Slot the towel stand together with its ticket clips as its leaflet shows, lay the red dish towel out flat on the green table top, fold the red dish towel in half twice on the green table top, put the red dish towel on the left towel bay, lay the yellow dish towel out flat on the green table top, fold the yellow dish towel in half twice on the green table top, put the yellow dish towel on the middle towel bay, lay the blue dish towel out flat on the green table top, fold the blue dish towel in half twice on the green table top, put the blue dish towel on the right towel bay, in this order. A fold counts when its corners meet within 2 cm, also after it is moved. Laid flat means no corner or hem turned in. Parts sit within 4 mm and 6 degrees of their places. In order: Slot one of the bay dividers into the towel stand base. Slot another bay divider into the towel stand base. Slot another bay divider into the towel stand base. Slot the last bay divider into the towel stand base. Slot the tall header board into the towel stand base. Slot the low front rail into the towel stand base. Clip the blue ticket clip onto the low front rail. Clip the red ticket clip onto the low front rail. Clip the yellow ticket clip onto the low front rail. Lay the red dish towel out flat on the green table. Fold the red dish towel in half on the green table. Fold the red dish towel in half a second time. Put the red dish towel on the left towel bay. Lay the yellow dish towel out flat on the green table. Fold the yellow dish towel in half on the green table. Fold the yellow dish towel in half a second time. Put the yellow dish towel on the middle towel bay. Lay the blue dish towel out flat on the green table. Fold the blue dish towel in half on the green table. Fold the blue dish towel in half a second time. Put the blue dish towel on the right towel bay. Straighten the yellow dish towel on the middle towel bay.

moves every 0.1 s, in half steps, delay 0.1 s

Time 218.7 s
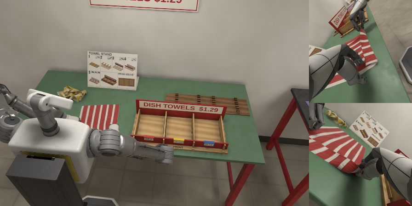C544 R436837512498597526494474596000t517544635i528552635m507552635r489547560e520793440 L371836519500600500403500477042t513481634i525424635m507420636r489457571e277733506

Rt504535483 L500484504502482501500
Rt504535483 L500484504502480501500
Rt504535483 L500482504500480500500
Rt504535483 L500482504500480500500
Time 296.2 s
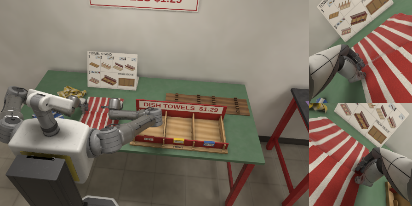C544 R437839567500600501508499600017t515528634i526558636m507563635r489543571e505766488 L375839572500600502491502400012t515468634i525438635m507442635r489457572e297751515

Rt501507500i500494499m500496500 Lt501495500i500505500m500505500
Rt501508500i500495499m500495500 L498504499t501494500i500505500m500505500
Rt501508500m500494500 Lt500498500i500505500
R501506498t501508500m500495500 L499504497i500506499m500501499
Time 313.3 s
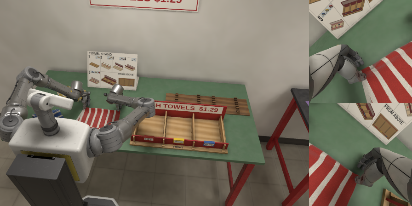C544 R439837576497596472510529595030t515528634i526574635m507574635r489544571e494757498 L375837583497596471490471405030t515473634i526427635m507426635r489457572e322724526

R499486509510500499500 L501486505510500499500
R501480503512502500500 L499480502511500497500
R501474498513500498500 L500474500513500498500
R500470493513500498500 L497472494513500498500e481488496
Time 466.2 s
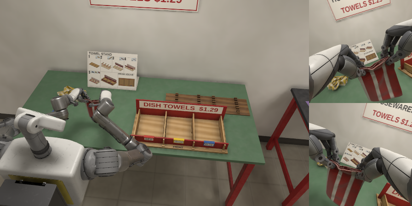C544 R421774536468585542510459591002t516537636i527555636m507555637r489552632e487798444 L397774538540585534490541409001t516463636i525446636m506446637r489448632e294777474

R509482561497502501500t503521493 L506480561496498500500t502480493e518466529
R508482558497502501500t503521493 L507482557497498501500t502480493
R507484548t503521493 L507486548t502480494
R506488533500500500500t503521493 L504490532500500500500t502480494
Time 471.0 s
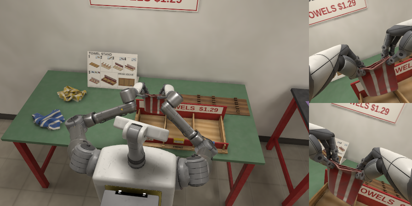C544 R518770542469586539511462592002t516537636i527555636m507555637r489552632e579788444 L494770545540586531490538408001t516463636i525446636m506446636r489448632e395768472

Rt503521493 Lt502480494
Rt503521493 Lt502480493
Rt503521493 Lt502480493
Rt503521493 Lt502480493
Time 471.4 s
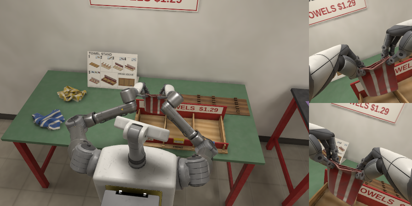C544 R519770542468586539511462592002t516537636i527555636m507555637r489552632e579788444 L494770545540586531489538408001t516463636i525446636m506446636r489448632e395768472

R500500500t503521493 L500500500t502480494
R497506505t503521493 L497506505t502480494
R491516511t503521493 L494516510t502480494
R486528520t503521493 L489528519t502480494
R487536523t503521493 L487536523t502480494
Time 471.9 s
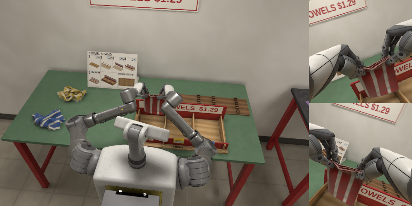C544 R518772543468586539511462592002t516537636i527555636m507555637r489552632e578789445 L493772546539587531489538408001t516463636i525447636m506446636r489448632e394769471

R491540520t503521493 L491540520t502480494
R494542515t503521493 L494544515t502480494
R499544509500498500500t503521493 L499544509t502480493
R501542503t503521493 L501542503t502480493
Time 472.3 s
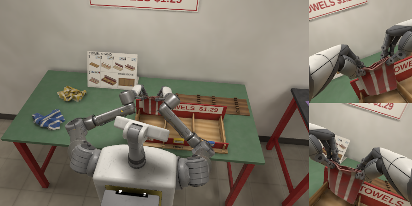C544 R515781548468587539511463592002t516537636i527554636m507555637r489552632e575791444 L491781551540587531489537408001t516463636i525446636m506446636r489448632e394773469

R501542498t503521493 L501542498t502480493e503518490
R499538490t503521493 L499538490t502480494
R498532483t503521493 L497534482t502480494
R497530473t503521493 L497530473t502480494
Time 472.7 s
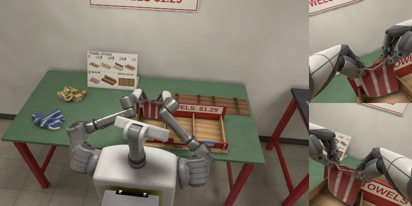C544 R515790548468587539510463592002t516537636i527554636m507555637r489552632e575795440 L491790551539587531489538408001t516463636i525447636m506446636r489448632e394777466

R496528468t503521493 L497528468t502480494
R497528466t503521493e504522472 L497528466t502480494
R497530466t503521493e505520471 L498530464t502480494
R497532466503500499500t503521493e502522469 L497532466503500499500t502480494
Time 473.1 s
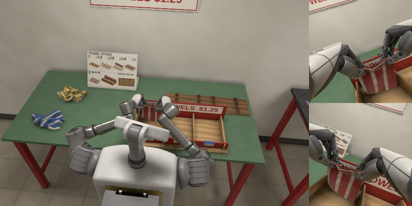C544 R514797542468587539510462592002t516537636i527554636m507555637r489552632e575801434 L490797545540586531490538408001t516463636i525446636m506446636r489448632e393783461

R497532466t503521493 L497532466t502480493
R495532465t503521493 L495532465t502480493
R495532465t503521493 L497532466t502480494
R497532466t503521493 L498532467t502480494
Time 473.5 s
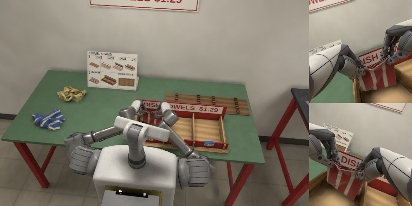C544 R514804535468586540510461592002t516537636i527554636m507555637r489552632e575806426 L489804538540586532490539408001t516463636i525447636m506446636r489448632e391789455

R498532467t503521493 L498532467t502480494
R498532467t503521493 L497532466t502480494e493520475
R498534467t503521493 L497532466t502480494e493518475
R497534468t503521493 L497532468t502480494e496520475
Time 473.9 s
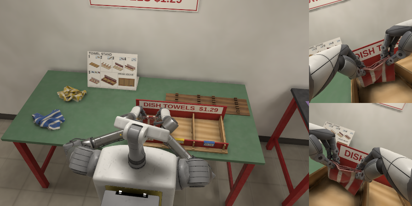C544 R513811528468586540510461592002t516537636i527554636m507555637r489552632e575811418 L489811531540586532490539408001t516463636i525446636m506446636r489448632e390794449

R496530470t503521493 L499532469t502480493e499520474
R498528471t503521493 L499530469t502480493e499518474
R498528471t503521493 L498528471t502480493e499518474
R498526471t503521493 L497526473t502480494e498518476
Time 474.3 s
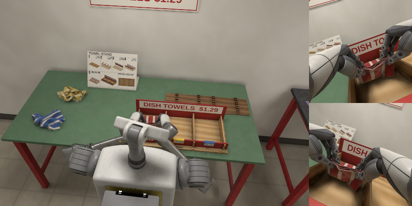C544 R513818523469586540510461592002t516537636i527554636m507555637r489552632e574814410 L488818525540586532490539408001t516463636i525446636m506446636r489448632e389799443

R497526473t503521493 L498526476t502480494e499516478
R497522477t503521493 L499520478t502480494e499512481
R499514486t503521493 L500514484t502480494e501508487
R501508491t503521493 L500508488t502480494e501504494
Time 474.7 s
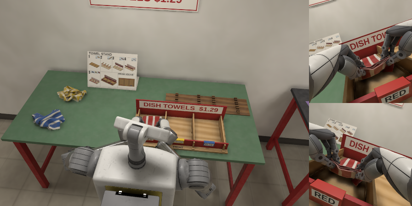C544 R512824517468586540510461592002t516537636i527554636m507555637r489552632e574817404 L488824520540586532490539408001t516463636i525446636m506446636r489448632e389802437

Rt503521493 Lt502480494
Rt503521493 Lt502480494
Rt503521493 Lt502480494
Rt503521493 Lt502480493
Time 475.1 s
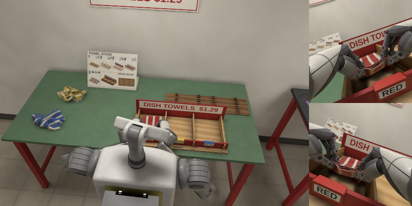C544 R512825516468586540510461592002t516537636i527554636m507555637r489552632e574817403 L488825518540586532490539408001t516463636i525446636m506446636r489448632e389803436

Rt503521493 Lt502480493
Rt503521493 Lt502480493
R501492503t503521493 L501492503t502480494
R502484508t503521493 L501484510t502480494
R502472520502502501500t503521493 L504472521t502480494
R505462528t503521493 L504462530t502480494
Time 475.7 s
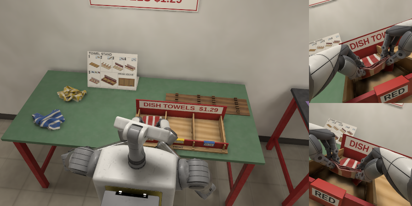C544 R513823517468586540510461592002t516537636i527554636m507555637r489552632e574817404 L488823520540586532490539408001t516463636i525446636m506446636r489448632e389802437

R503454534t503521493e509480549 L503454534t502480494
R505452535t503521493 L504452537t502480494
R505452535t503521493 L504450537t502480494
R505450535t503521493 L504450537t502480493e505464544
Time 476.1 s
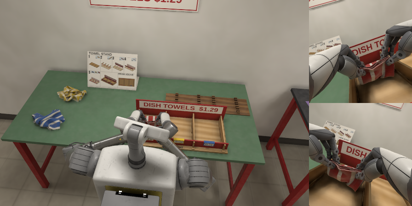C544 R513814525468586541511461591002t516537636i527554636m507555637r489552632e575813413 L489814528540586532490539408001t516463636i525446636m506446636r489448632e390797445

R504448537t503521493 L504450537t502480493
R504450537498500499500t503521493 L504450537499500502500t502480494
R505452535t503521493 L505450535t502480494
R506450533t503521493 L503450534t502480494
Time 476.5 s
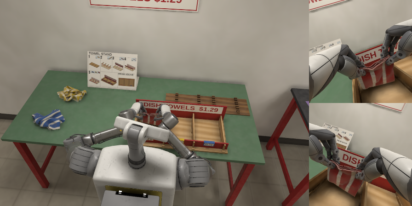C544 R514804534469586540511462592002t516537636i527554636m507555637r489552632e575808424 L490804536539586531489538408001t516463636i525447636m506446636r489448632e391790454

R504448532t503521493 L504448532t502480494
R504446532t503521493 L504446532t502480494e510460535
R505446531t503521493 L504446530t502480494e510458535
R505448531t503521493 L504448530t502480493
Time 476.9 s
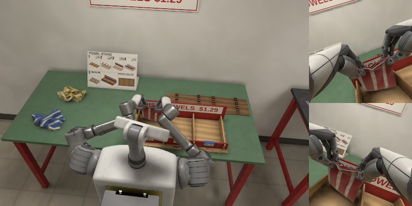C544 R515793541469586540511462592002t516537636i527554636m507555637r489552632e575801433 L490793544539586531489538408001t516463636i525446636m506446637r489448632e392782461

R505454531t503521493 L505454531t502480493
R505458531t503521493e501464538 L505458531t502480493
R505466528t503521493 L504466530t502480494
R504474525t503521493 L503474527t502480494
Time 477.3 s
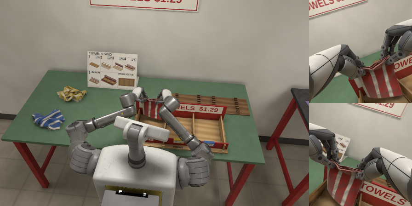C544 R516784548469586540511462592002t516537636i527554636m507555637r489552632e575794441 L491784551539587531489538408001t516463636i525447636m506446636r489448632e394775467

R502482520t503521493 L504482521t502480494
R502488513t503521493 L502488513t502480494
R502494504t503521493 Lt502480494
R501496498t503521493 Lt502480494
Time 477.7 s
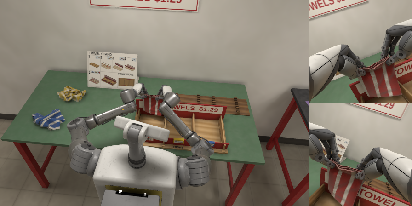C544 R516781553469586540511462592002t516537636i527554636m507555637r489552632e574790445 L492781556539586531489538408001t516463636i525446636m506446636r489448632e396772470

Rt503521493 Lt502480494
Rt503521493 L501498498t502480493
Rt503521493 Lt502480493
Rt503521493 Lt502480494
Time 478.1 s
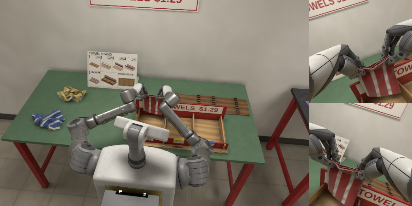C544 R516781553469586540511462592002t516537636i527554636m507555637r489552632e574790445 L492781556539586531489538408001t516463636i525446636m506446637r489448632e396772470

Rt503521493 Lt502480494
Rt503521493 Lt502480494
R499498497499500502500t503521493 Lt502480494
Rt503521493 Lt502480494
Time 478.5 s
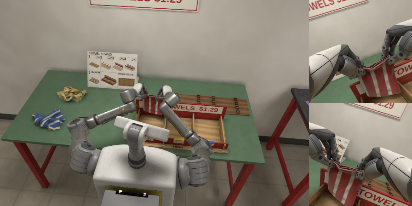C544 R516781553469586540511462592002t516537636i527554636m507555637r489552632e574790445 L492781556539586531489538408001t516463636i525446636m506446636r489448632e397772470

Rt503521493 Lt502480494
Rt503521493 Lt502480493
Rt503521493 Lt502480493
Rt503521493 Lt502480494
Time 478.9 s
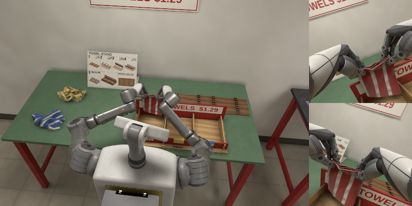C544 R516781553468586539511462592002t516537636i527554636m507555637r489552632e574790445 L492781556539586531489538408001t516463636i525446636m506446636r489448632e397772470

Rt503521493 Lt502480494
Rt503521493 Lt502480494
Rt503521493 Lt502480494
Rt503521493 Lt502480494
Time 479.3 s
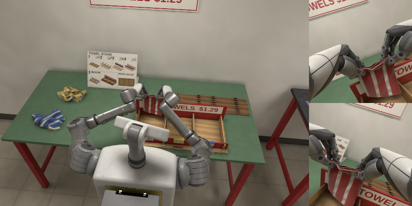C544 R516781553468586539511462592002t516537636i527554636m507555637r489552632e574790445 L492781556539586531489538408001t516463636i525446636m506446636r489448632e397772470

Rt503521493 Lt502480494
Rt503521493 Lt502480493
R501496498t503521493 Lt502480493
R501488498t503521493 L499490497t502480493
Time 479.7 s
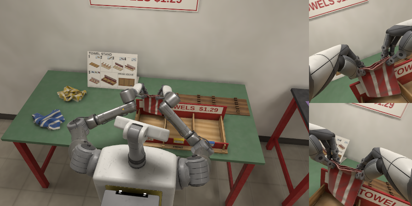C544 R516781553468586539511462592002t516537636i527554636m507555637r489552632e574790445 L492781556539586531489538408001t516463636i525446636m506446637r489448632e397772470

R501478498t503521493 L501480498t502480494
R501464498t503521493 L501464498498500499500t502480494
R500450500t503521493 L501450498t502480494
R500440500498500499500t503521493 L500438500t502480494e501458522
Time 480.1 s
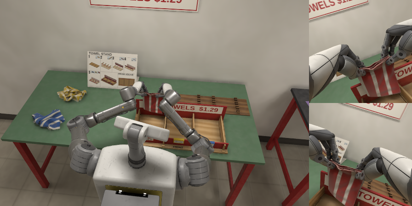C544 R516776553468586539511462592002t516537636i527554636m507555637r489552632e574788447 L492776556540587531490537408001t516463636i525446636m506446636r489448632e396770471

R502436501t503521493 L502436501t502480494
R501438505t503521493 L501436505t502480494
R502438513t503521493 L503438511t502480494
R504442521t503521493e498452531 L502442520t502480493
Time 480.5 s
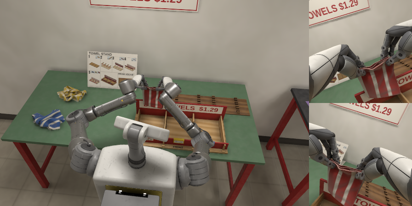C544 R516763554468587539511463592002t516537636i527554636m507555637r489552632e574781453 L492763557540586531489537408001t516463636i525446636m506446637r489448632e396761475

R505448528t503521493 L505448528t502480493
R505458535t503521493 L507458536t502480494
R507472541t503521493 L508472542t502480494
R507488548t503521493 L507486548t502480494
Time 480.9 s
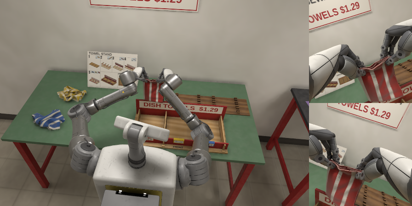C544 R517753562468587538511463592002t516537636i527554636m507555637r489552632e573771459 L493753564540587530489537408001t516463636i525447636m506446636r489448632e400754479

R508500551t503521493 L506500550t502480494
R507514543t503521493 L506516542t502480494
R505528531t503521493 L504528532503498499500t502480494e521508503
R503542515504500500500t503521493 L502542517t502480493
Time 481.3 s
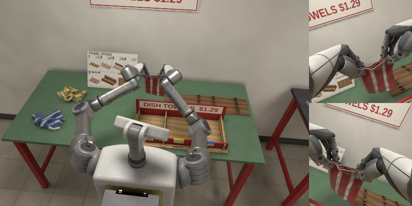C544 R518755572468587538511463592002t516537636i527554636m507555637r489552632e570766463 L494755575540587530489537408001t516463636i525446636m506446637r489448632e406751482

R501552503t503521493 L501550503504500500500t502480493
R500556493504500500500t503521493 L500556493505500499500t502480493
R499552486507500500500t503521493 L499552486505500499500t502480494
R498542476507500500500t503521493 L498542476507500500500t502480494
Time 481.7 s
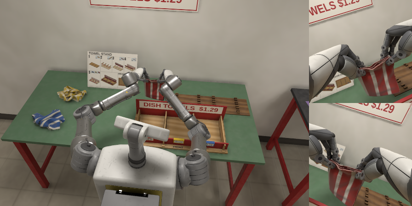C544 R518766573468586541510461591002t516537636i527554636m507555637r489552632e569772460 L494766576540586533490540409001t516463636i525447636m506446636r489448632e406757480

R497532466507500500500t503521493 L497532466507500500500t502480494
R494524458507500500500t503521493e511538469 L495524456508500498500t502480494
R493518452510500499500t503521493e512538468 L496520451508500498500t502480494
R494516450510500499500t503521493 L496518451509500501500t502480494
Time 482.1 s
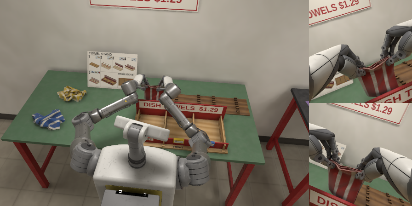C544 R517773566469583546510455589002t516537636i527555636m507555637r489552632e571782453 L493773569541583538490545411001t516463636i525446636m506446637r489448632e403767475

R494518450507500500500t503521493 L496518451507500500500t502480494e481532477
R495520453507500500500t503521493 L495518453508500498500t502480493
R495520453508500498500t503521493 L493520452510500499500t502480493
R493520452510500499500t503521493 L495522453510500499500t502480493
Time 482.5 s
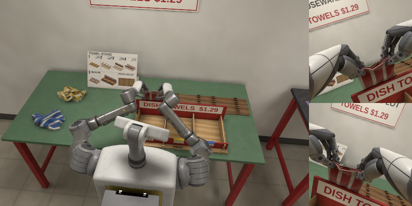C544 R516777556470580551510449586002t516537636i527555636m507555637r489552632e573791445 L492777559541580543491551414001t516463636i525446636m506446637r489448632e399775469

R493520452510500499500t503521493 L495522453508500498500t502480494
R494524455507500500500t503521493 L496524454507500500500t502480494
R494526458507498500500t503521493 L495526456507500500500t502480494
R495530460507498500500t503521493 L495528460507500500500t502480494e488532468
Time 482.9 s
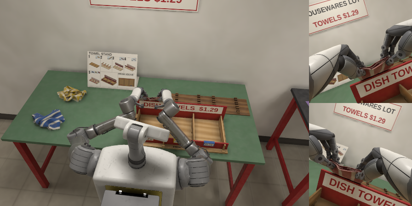C544 R515782547470577556510444582002t516537636i527555636m507555637r489552632e573800436 L491782550541577549491556418001t516463636i525446636m506446637r489448632e396784462

R496532463505500499500t503521493 L498532464505500499500t502480494
R496536468504500500500t503521493e499526462 L498536467505502499500t502480493
R495538472504500500500t503521493 L496540470t502480493
R496538475t503521493 L496538475503500499500t502480493
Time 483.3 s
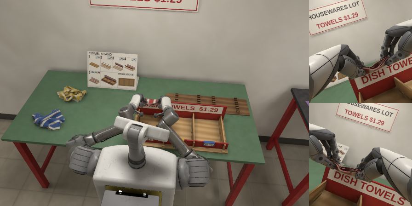C544 R514789540470575560510440580002t516537636i527555636m507555637r489552632e572807426 L490790542542575552491560420001t516463636i525446636m506446637r489448632e394792454

R497534477503500499500t503521493 L499532478t502480494
R498524483t503521493 L498522483502500501500t502480494
R500512488t503521493 L500512488t502480494
R501506494t503521493 L501506494t502480494
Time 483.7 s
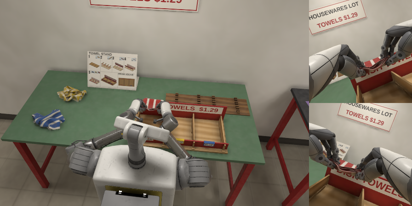C544 R514796536471574561509439578002t516537636i527555636m507555637r489552632e571811419 L490796539542574553491561421001t516463636i525446636m506446637r489448632e394797448

Rt503521493 Lt502480494
Rt503521493 Lt502480493
Rt503521493 L499498497t502480493
R499496497t503521493 Lt502480493
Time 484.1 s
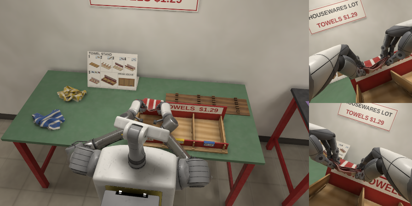C544 R514796536471574561509439579002t516537636i527555636m507555637r489552632e571812418 L490796538542574553491561421001t516463636i525446636m506446637r489448632e394798447

Rt503521493 Lt502480494
R499496497t503521493 Lt502480494
Rt503521493 Lt502480494
Rt503521493 Lt502480494
Rt503521493 Lt502480494
Rt503521493 Lt502480494
Rt503521493 Lt502480493
R501500498t503521493 L501500498t502480493
R501506498t503521493 L501506498t502480493
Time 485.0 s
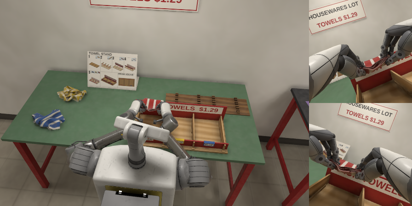C544 R514796535471574561509439579002t516537636i527555636m507555637r489552632e571812419 L490796538542574553491561421001t516463636i525446636m506445637r489448632e394798447

R502518497t503521493 L502518497t502480494
R502528497497500501500t503521493 L502528497t502480494e502508492
R502536497t503521493 L501536498497500501500t502480494e503508490
R501544498497500501500t503521493 L498542499t502480494e507512488
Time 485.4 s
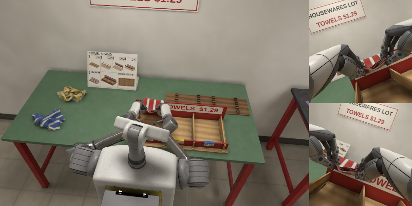C544 R514800535471574560509439579002t516537636i527555636m507555637r489552632e570813417 L490800538542574553491561421001t516463636i525446636m506446637r489448632e394799446

R500544496496498500500t503521493 L499542495496500500500t502480493
R502540492496498500500t503521493 L501538491496500500500t502480493
R501536487495500501500t503521493 L500534488493500500500t502480493
R500534484492500502500t503521493 L500534484492500502500t502480494
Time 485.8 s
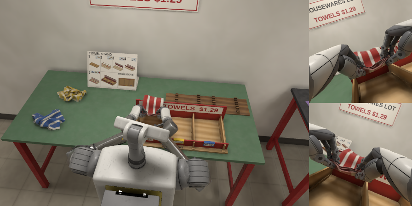C544 R514809535470576558509442581002t516537636i527555636m507555637r489552632e569815413 L490809538542576550491559419001t516463636i525446636m506446637r489448632e395802442

R498530480490500501500t503521493e508500493 L498530480492500502500t502480494
R499528478488500500500t503521493 L499526478490500501500t502480494
R500524477490500501500t503521493 L498524476490500501500t502480494
R498520476490500501500t503521493 L496522475490500501500t502480494
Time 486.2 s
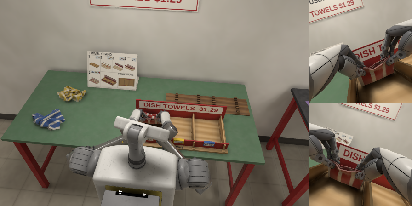C544 R514817531470580553510448585002t516537636i527555636m507555637r489552632e570815411 L490817534541579545491553416001t516463636i525446636m506446637r489448632e395804440

R497518473491500499500t503521493 L497518473490500501500t502480494
R496514470491500499500t503521493 L498514471490500501500t502480493e489496499
R497512468490500501500t503521493 L497512468492500502500t502480493e488496498
R496510470492500502500t503521493 L497512468492500502500t502480493
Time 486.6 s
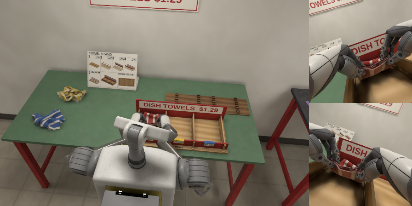C544 R514821526470582548510453588002t516537636i527555636m507555637r489552632e571816407 L489821529541582540490547412001t516463636i525446636m506446637r489448632e393804438

R496510470493500500500t503521493 L498510471492500502500t502480494
R497510473493500500500t503521493 L496510475493500500500t502480494
R499508478493500500500t503521494 L497508477493500500500t502480494
R499504486t503521494 L499504486t502480494
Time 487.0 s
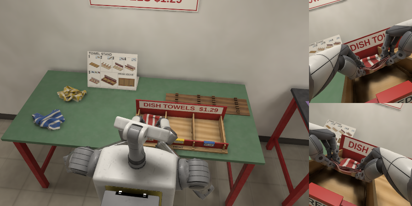C544 R513824519469585542510459591002t516537636i527554636m507555637r489552632e572818404 L488824522540585535490541410001t516463636i525446636m506446636r489448632e391804436

R501500491497500501500t503521493 L501500491t502480494
R500500496t503521493 Lt502480494
Rt503521493 Lt502480494
Rt503521493 Lt502480493
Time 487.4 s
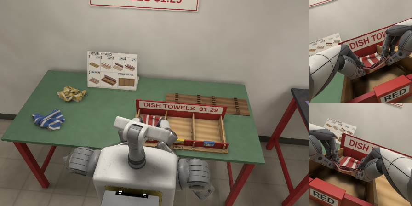C544 R513825517469586540510461592002t516537636i527555636m507555637r489552632e572818403 L488825520540586533490540409001t516463636i525446636m506446637r489448632e391805435

Rt503521493 Lt502480493
Rt503521493 Lt502480493
Rt503521493 Lt502480494
Rt503521493 Lt502480494
Rt503521493 Lt502480494
R501500498t503521493 Lt502480494
Rt503521493 Lt502480494
R501498498t503521493 Lt502480494
R500496500t503521493 L500496500t502480494
R501490503t503521493 L501492503t502480493
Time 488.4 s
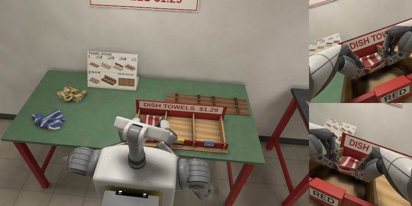C544 R513825517469586540510461592002t516537636i527554636m507555637r489552632e572818403 L488825520540586533490540409001t516463636i525446636m506446637r489448632e391805435

R501484510t503521493 L501484510t502480493
R502474517t503521493 L502474517t502480493
R502466524t503521493 L502466524t502480494
R503458527t503521493 L503460527498502499500t502480494e499470541
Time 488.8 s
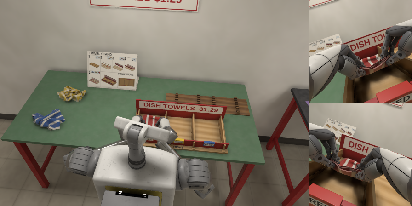C544 R513822520469586540510461592002t516537636i527554636m507555637r489552632e572817406 L488822522540586533490540409001t516463636i525446636m506446636r489448632e391803438

R505458528t503521493 L502458529t502480494e498468543
R503460527t503521493 L502460529499500502500t502480494e503472539
R503462527t503521493 L503462527t502480494e508476534
R503464527t503521493 L504464525t502480494e507476532
